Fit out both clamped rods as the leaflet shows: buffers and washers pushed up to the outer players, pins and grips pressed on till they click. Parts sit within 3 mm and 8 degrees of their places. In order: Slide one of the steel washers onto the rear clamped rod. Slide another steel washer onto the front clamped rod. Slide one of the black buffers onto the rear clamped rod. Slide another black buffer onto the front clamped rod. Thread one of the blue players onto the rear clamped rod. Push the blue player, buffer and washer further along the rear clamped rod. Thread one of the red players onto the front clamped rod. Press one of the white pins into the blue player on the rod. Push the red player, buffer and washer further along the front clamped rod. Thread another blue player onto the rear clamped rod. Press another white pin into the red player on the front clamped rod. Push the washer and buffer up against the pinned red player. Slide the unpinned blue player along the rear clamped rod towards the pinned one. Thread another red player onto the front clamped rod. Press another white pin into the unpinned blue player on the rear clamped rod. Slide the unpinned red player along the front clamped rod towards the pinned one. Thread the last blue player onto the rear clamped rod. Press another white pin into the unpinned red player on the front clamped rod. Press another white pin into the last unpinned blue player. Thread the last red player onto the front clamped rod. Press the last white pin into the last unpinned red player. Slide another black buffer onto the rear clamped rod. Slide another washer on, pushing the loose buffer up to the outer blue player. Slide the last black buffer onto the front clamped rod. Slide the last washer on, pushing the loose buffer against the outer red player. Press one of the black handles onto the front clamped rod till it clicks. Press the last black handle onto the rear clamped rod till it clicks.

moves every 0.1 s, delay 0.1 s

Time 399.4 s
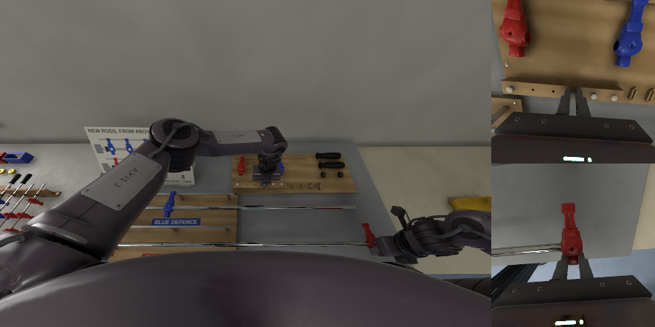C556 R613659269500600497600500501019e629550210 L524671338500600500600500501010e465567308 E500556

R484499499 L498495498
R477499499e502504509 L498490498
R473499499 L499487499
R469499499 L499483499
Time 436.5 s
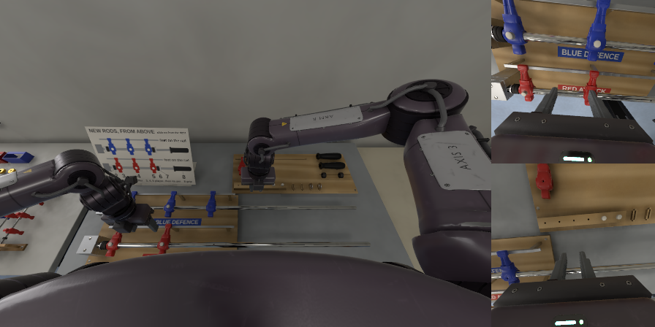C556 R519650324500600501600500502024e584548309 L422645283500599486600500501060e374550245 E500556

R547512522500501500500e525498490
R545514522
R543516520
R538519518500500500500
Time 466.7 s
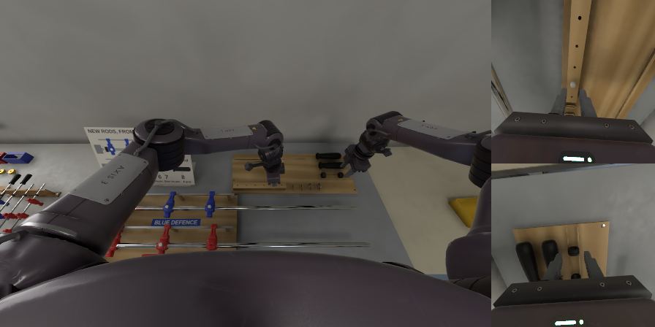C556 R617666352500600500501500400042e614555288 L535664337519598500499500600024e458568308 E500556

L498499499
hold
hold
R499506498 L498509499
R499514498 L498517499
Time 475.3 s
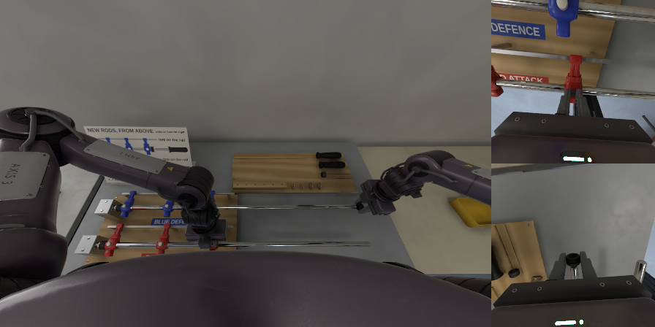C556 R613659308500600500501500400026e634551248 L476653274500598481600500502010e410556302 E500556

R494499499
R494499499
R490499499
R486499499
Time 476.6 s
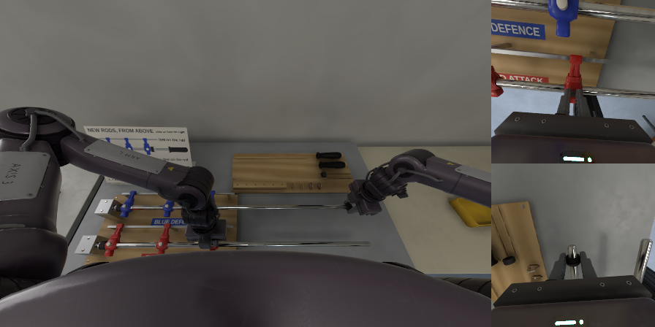C556 R603659307500600500500500400026e634551252 L476653274500598481600500501010e410556302 E500556

hold
hold
hold
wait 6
R499493499 L497494500
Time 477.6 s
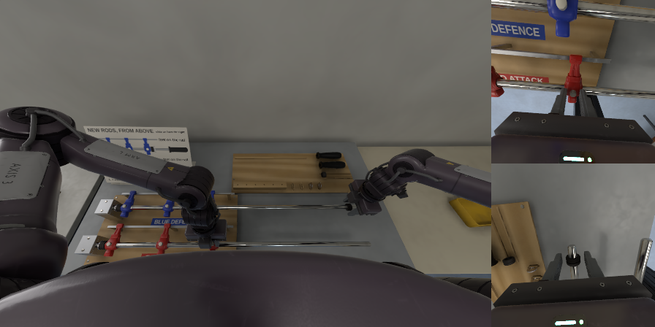C556 R603659307500600500500500400042e634551252 L476653274500598481600500501024e410556302 E500556

R499482500 L495484501e493485498
R496474503 L485479505
R490472510 L469481511501500500500
R481479522500500500497 L457485516501500500540
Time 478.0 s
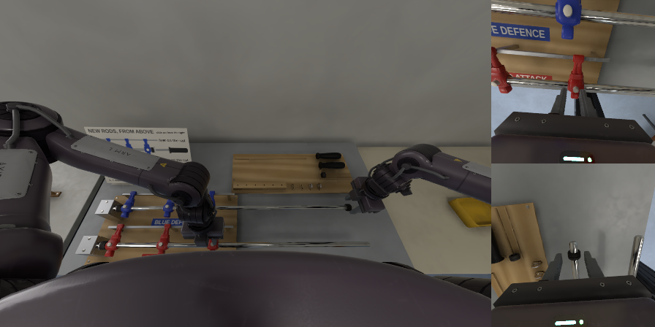C556 R602652309500600500500500400042e633550251 L471648276500598481600500501024e401550297 E500556

R472491535 L451488519501500500540
R468504540 L449490520501500500540
R468513541 L449490520502500500540
R471521538e473504552 L451490519502500500540
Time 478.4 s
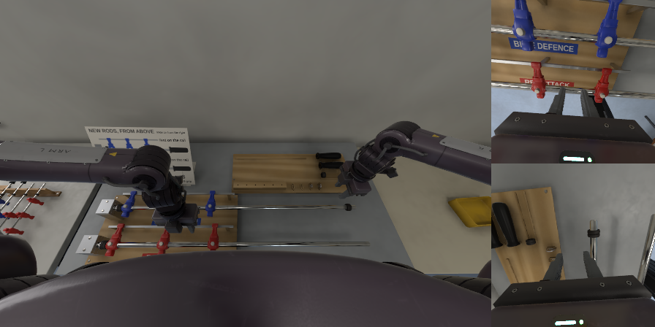C556 R591650324500600500501500400039e627550272 L451642284501599483600500501044e383545275 E500556

R474527534 L452490518502500500529
R480529525 L458491515
R489526512 L469493511
R497518504 L482496506
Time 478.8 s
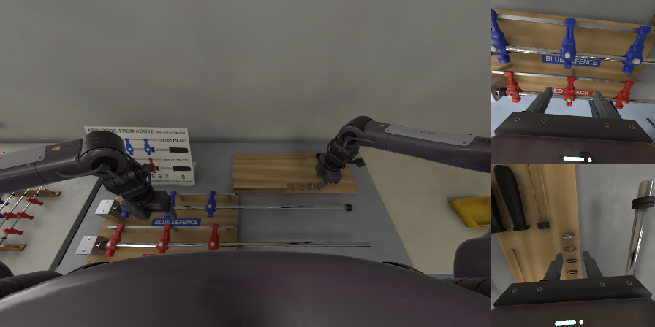C556 R581662337500600499501499400039e617554287 L431638292501599485600499501080e376546258 E500556

R501508501 L493498502
hold
hold
hold
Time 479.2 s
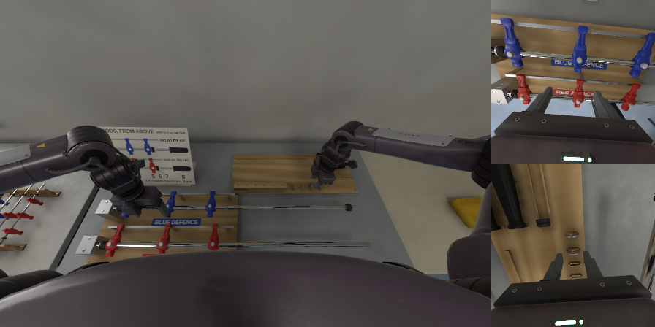C556 R580666338500600500500500400039e616555288 L428638293501599485600499501080e376546257 E500556

hold
hold
R501499499 L502499500
hold
hold
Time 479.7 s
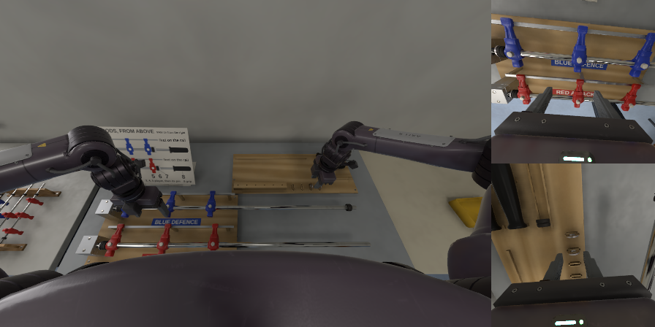C556 R580666338500600500500500400039e616555287 L428637293501599485600499501080e376546258 E500556

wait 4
L500500499
hold
R501500499
R500506499
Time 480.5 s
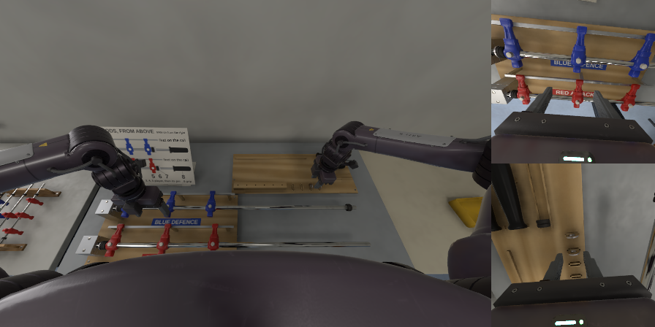C556 R580666338500600500501500400039e616555287 L428638293501599485600499501080e376546258 E500556

R500512499
R500516498
R500517499
R500514499
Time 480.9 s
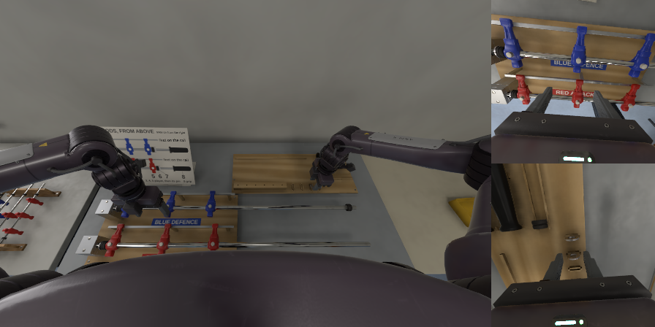C556 R580672338500600500500500400039e615558289 L428638293501599485600499501080e376546258 E500556

R500508499
R501504499
hold
hold
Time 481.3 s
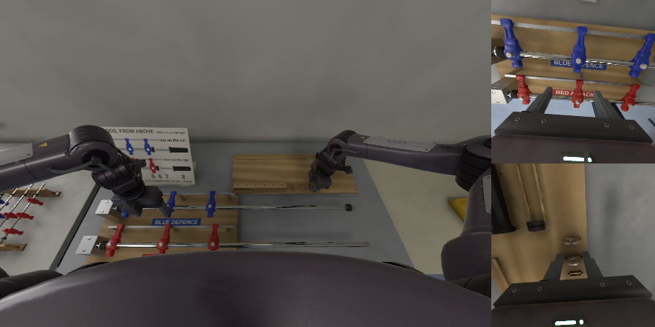C556 R580675338500600500500500400039e614560289 L428638293501599485600499501080e376546258 E500556

R500499499500499500480
hold
hold
hold
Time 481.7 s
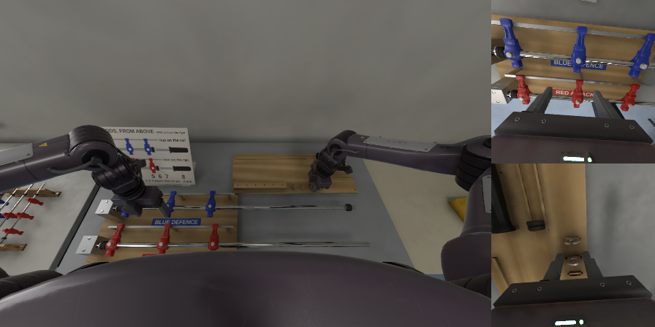C556 R580675338500600500501500400036e614560289 L428638293501599485600499501080e376546258 E500556

hold
R500499499
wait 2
R500491499500500500490
R501481499
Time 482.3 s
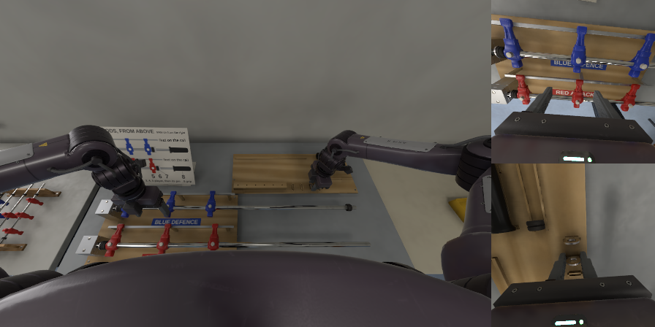C556 R580675338500600500501500400027e614559289 L428638293501599485600499501080e376546258 E500556

R505470497e508484494
R511465494e512481489
R526474488e517486481 Le501497503
R541487482
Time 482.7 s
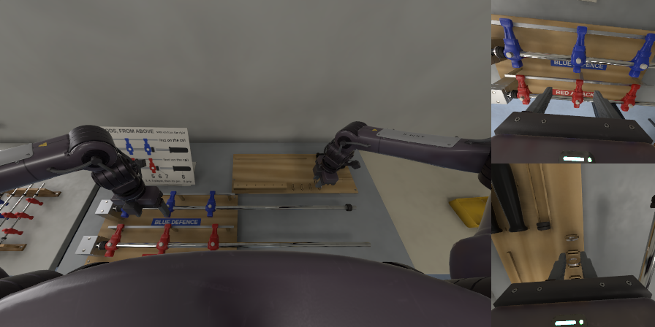C556 R584661337500600501501501400027e621552283 L428637293501599485600499501080e376545258 E500556

R549495479
R551497479
R551498479
R548498478
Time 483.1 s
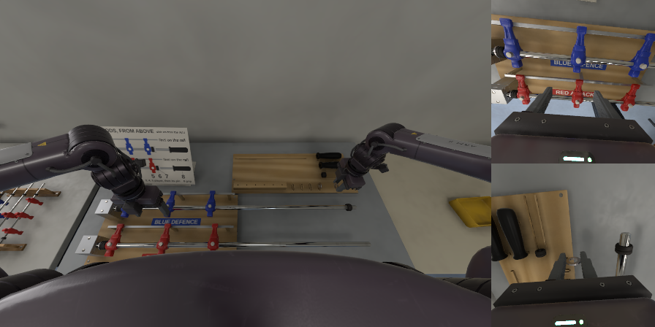C556 R605659328500600500501500400027e629551267 L428637294501599485600499501080e376545258 E500556

R538498472
R526498467
R509499464
R495499466
